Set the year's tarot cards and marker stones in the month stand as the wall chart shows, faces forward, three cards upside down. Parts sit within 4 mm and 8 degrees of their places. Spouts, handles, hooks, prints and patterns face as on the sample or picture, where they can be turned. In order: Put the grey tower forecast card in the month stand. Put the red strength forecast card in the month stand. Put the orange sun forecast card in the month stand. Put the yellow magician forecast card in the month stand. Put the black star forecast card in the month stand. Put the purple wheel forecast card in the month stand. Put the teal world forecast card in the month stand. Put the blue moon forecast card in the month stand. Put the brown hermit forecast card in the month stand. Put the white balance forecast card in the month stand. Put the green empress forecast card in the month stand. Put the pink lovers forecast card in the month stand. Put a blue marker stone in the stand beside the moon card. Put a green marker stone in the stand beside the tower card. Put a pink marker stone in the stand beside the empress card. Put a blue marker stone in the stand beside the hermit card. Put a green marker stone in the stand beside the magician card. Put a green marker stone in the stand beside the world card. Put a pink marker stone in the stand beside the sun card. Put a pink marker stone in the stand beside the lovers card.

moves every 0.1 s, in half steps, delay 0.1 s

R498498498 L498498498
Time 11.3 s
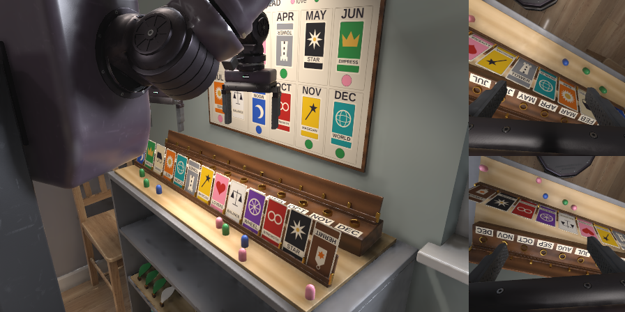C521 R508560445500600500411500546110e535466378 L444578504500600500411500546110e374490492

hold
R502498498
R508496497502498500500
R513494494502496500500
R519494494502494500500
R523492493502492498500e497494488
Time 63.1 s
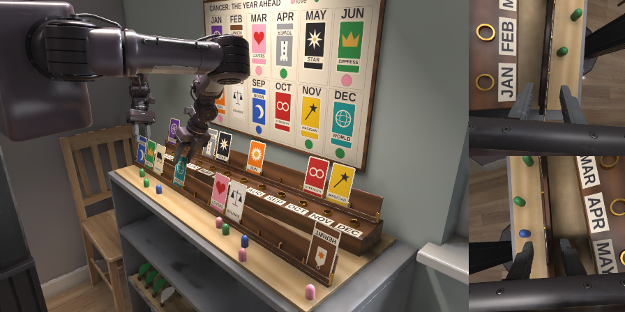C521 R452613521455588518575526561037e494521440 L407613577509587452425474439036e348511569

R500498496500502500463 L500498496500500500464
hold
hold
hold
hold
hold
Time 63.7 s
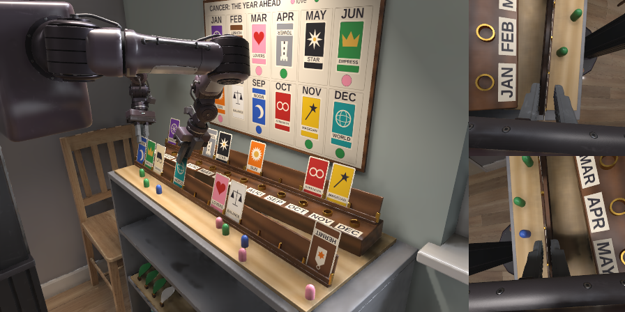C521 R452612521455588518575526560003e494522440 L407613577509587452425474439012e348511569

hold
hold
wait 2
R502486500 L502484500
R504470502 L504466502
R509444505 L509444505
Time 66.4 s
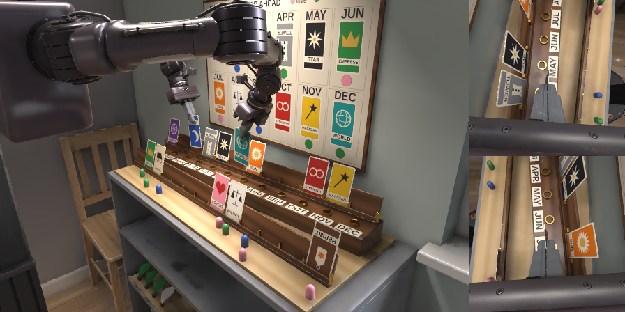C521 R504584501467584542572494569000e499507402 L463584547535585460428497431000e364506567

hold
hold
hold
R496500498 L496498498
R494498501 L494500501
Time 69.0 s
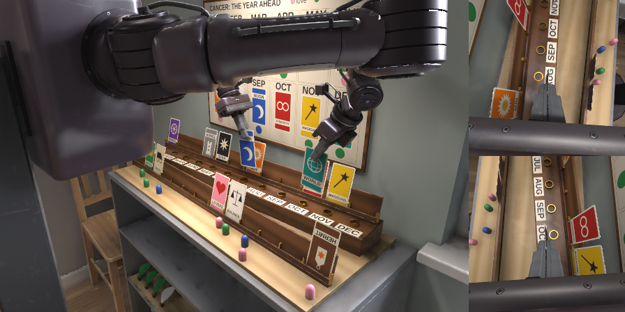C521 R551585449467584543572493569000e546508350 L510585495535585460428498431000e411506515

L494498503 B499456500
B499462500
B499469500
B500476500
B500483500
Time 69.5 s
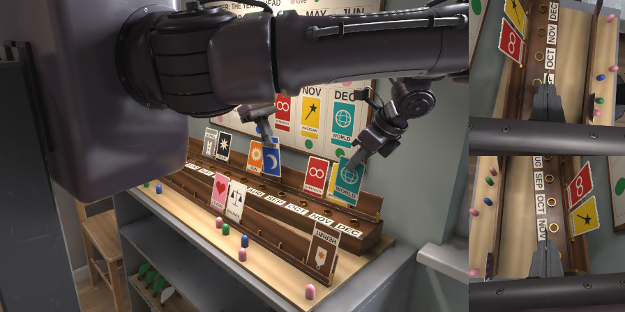C521 R566585433467584543572493569000e562508334 L526584478535585461428498431000e426506498

B500492500
hold
hold
hold
hold
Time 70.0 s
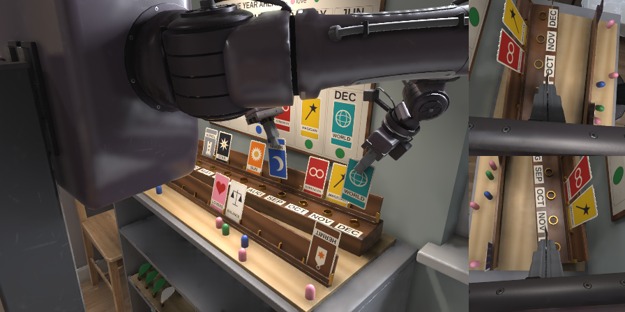C521 R569584430467584542572493569000e565508330 L528584476535585460428498431000e429506495

hold
R511502505 L509502505
R520508518 L520508516
R532514533 L534516530
R543518542 L543520540
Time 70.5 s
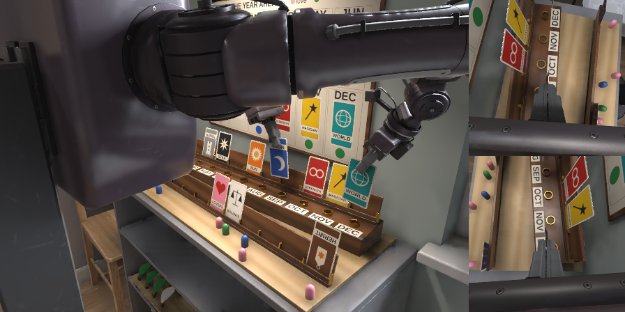C521 R571585431467584543572493569000e565508333 L531585477535585461428498431000e432506494

R541518540 L541518540
R532516531500500498500 L532514531
R518508518 L516510518
R507504509 L507504509
R500500502
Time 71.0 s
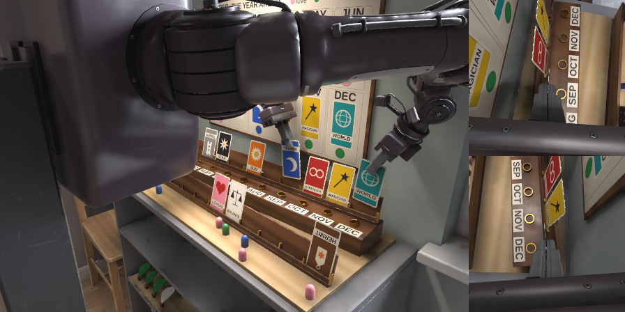C521 R581590441467585542572493569000e565509347 L541590486535585460428497431000e444509490

hold
L498500500
R498500500 L498500500
hold
hold
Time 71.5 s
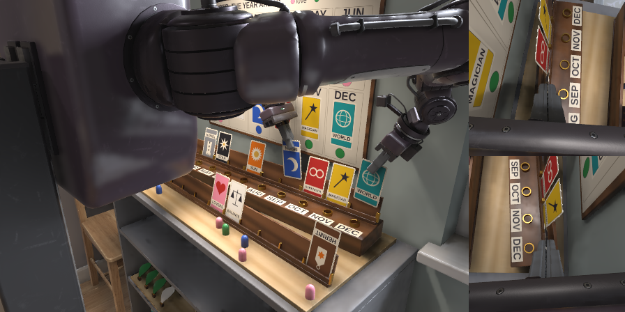C521 R582590441467585542572493569000e565509348 L541591487535585460428498431000e446509489

hold
L494498499
hold
R496498500
hold
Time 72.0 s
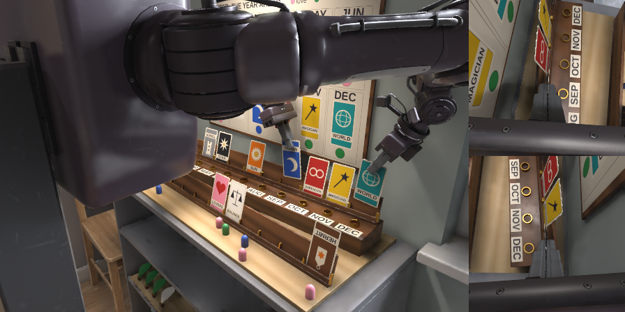C521 R582590441467585542572493569000e565509348 L541591487535585460428498431000e445509489

hold
R496504498 L496504498
R494510499 L496510498498498500500
R494512501 L496512498
R496510500 L496510498
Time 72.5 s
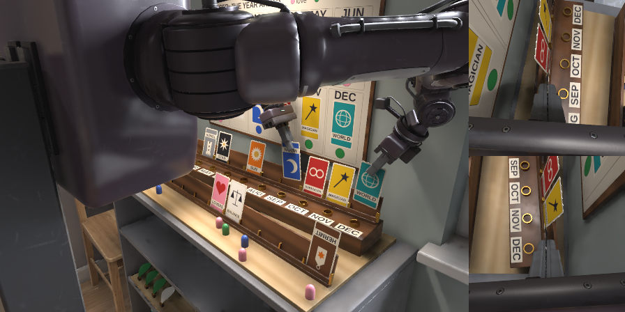C521 R581592442467585542572493569000e565510348 L541592487535585460428497430000e445510489

R500508496498500500500 L494510501
R499510494 L492512501
R496512498496500498500 L494514497502500504500
R490516503491500495500 L497516492507500507500
R487518506487500493500 L503516488509502511500
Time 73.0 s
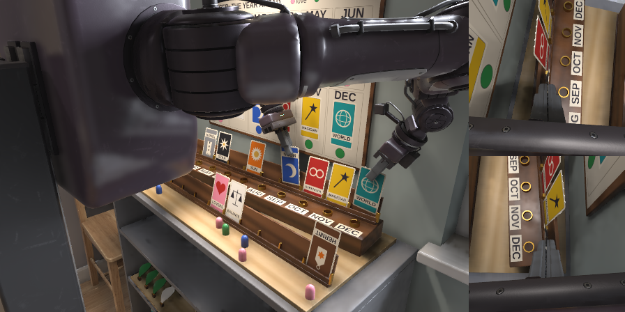C521 R581596442468586540572495570000e565511350 L540596487534586461428496430000e446511489

R487516506487502493500 L503516488509502511500
R491510505491502493500 L501512490507500507500
R492504503495500494500 L499508494505500506500
hold
L496500496
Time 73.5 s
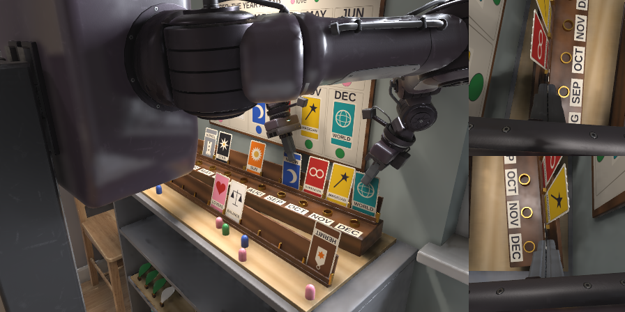C521 R579599443473591533572496570000e564511355 L542600485526590466428495431000e453511485

R496498498
hold
R496498500500500500514 L496498498500500500514
hold
R496498498
R496498498498502500500
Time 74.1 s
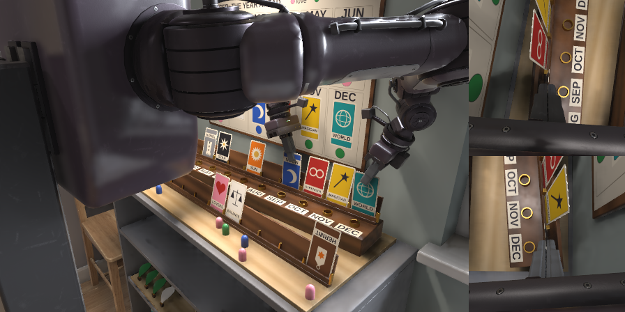C521 R579599443473591533572496570000e564511355 L542600485526590466428495431000e453511485

hold
R498498498500500500500
R498498498
R500498502507500493500
R503498506513498489500
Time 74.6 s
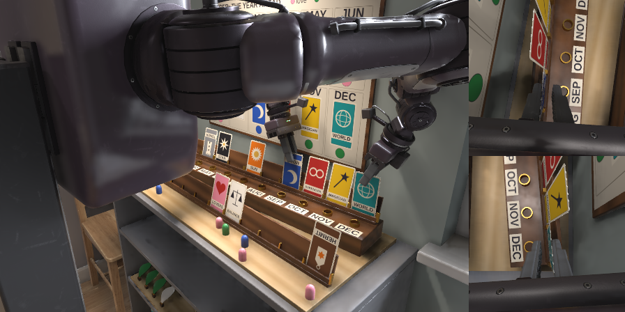C521 R579599443473591532572497569014e564510356 L542600485526590466428495431014e453511485

R505498506514498484500
R507498507516500482500
R505496508516500484500
R505496506515500486500
hold
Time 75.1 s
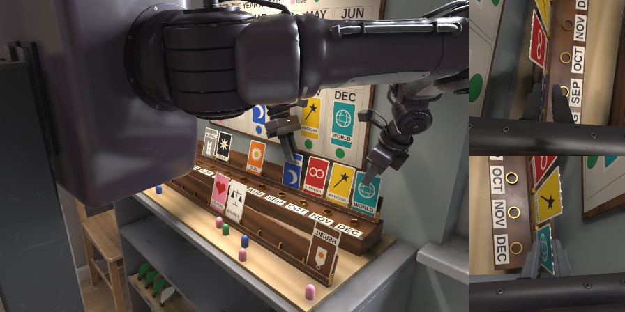C521 R582599445485588544570478568014e566512347 L542600485526590466428495431014e453511485

R498498500
hold
R496498500
R496496500500500498531 L496496498500500498531
R496486498 L496488498
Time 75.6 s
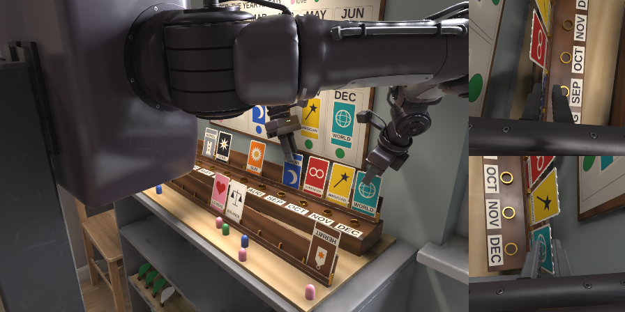C521 R582599446488587547569473567014e566512345 L542600485526590466428495431014e453511485

R496474496 L496474498
R498454496 L496454496
R495442489498500502500 L494442487500500502500
R493460455495500507500 L498462450498500504500
R493488420489500511500 L504492413496502504500
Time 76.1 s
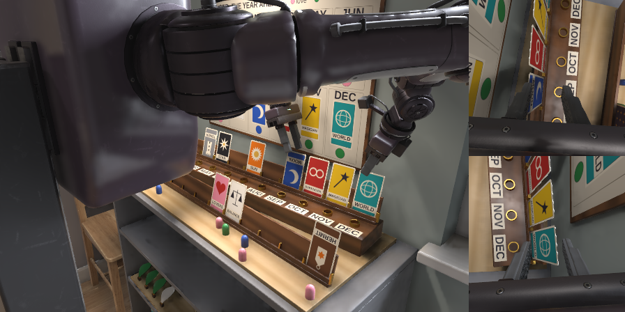C521 R582589444487588547569474567045e566508342 L542590483526590466428495431045e451506486

R495506404488500515500 L506510395495504507500
R497510404488500515500 L508514390495504507500
R495514404485500514500 L508516392495504507500
R492512406485500514500 L506514395493504507500
R492510406487500513500 L505514397492502505500
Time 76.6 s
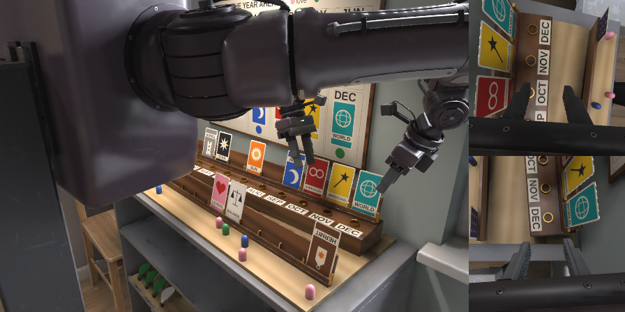C521 R581591418476590536572492569045e565507329 L545593454519590461426487434045e456508482

R492508406487500513500 L504514395494502505500
R492508406485500514500 L504514393495504507500
R491510404485498514500 L506514393495504507500
R493510404485498514500e494494485 L507514397494504505500
R494510412487500513500 L507516399494504505500
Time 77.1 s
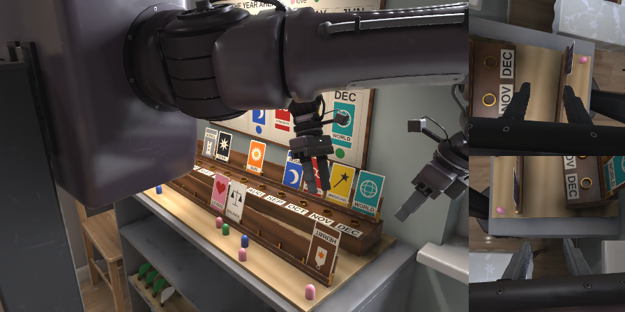C521 R580594392464590525571509569045e562508318 L547597425512589456426479437045e466513474

R494504442491500509500 L502526409494502505500
R493502473 L496538424496502504500
R495498492 L489546455
R496498498498500500500 L486550479498500500500
L485540494
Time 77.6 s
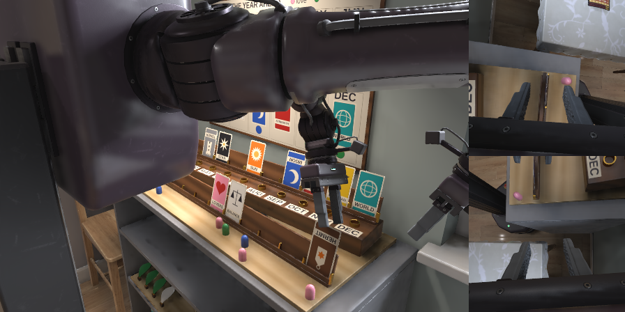C521 R580595381459589520571517569045e561507314 L548607405508588453425474439045e474520464

L490526497
L494512499
hold
hold
R496498500
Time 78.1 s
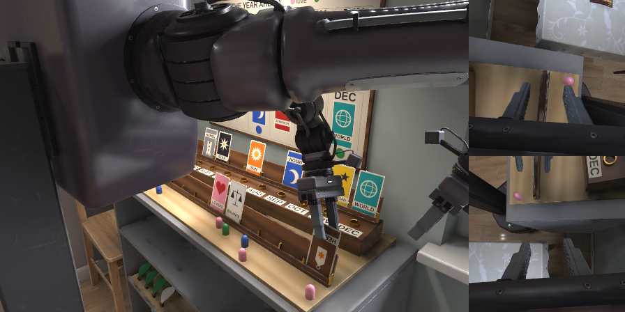C521 R580595381459589519571518568045e561507314 L547613404508587452425474439045e474524463

hold
hold
R496496502
L496498502
hold
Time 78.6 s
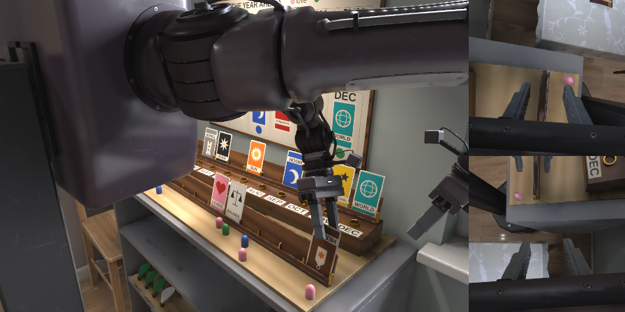C521 R580595381459589519571518568045e561507314 L547613405508587452425474439045e474524463

R496498500
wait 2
L498498500500500498460
L498498500500500498460
L496498498500500500460
hold
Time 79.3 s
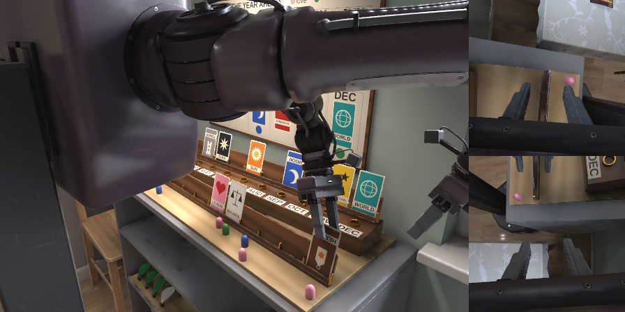C521 R580595381459589519571518568045e561507315 L547613405509587452425474439045e474524464

hold
L496498500500500500470
hold
hold
hold
